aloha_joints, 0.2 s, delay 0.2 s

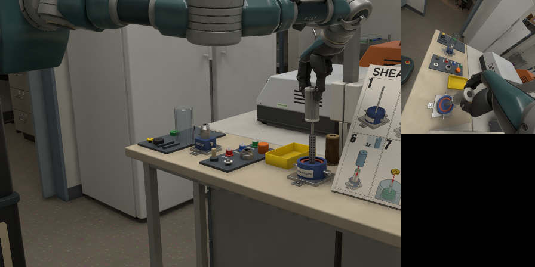R joints 71 75 -69 69 120 -81 -77, 508 -451 207, -1 0 -100, 39 92 0, 26, tips 15 27 124, 23 68 125, 7 68 125, -10 43 56, -22 42 51. Torso joints 835. Base. Camera -475 -1179 462, 63 72 -27, 74 -67 -4
[1.232, 1.303, -1.208, 1.197, 2.097, -1.407, -1.340, 0.27, 0.015, 0.027, 0.124, 0.023, 0.068, 0.125, 0.007, 0.068, 0.125, -0.010, 0.043, 0.056, -0.022, 0.042, 0.051, 0.835, 0.000, 0.000, 0.000]

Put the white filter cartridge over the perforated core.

[1.223, 1.281, -1.271, 1.143, 2.138, -1.381, -1.394, 0.12, 0.017, 0.040, 0.121, 0.023, 0.061, 0.123, 0.006, 0.062, 0.123, -0.011, 0.042, 0.057, -0.021, 0.042, 0.051, 0.836, 0.000, 0.000, 0.000]
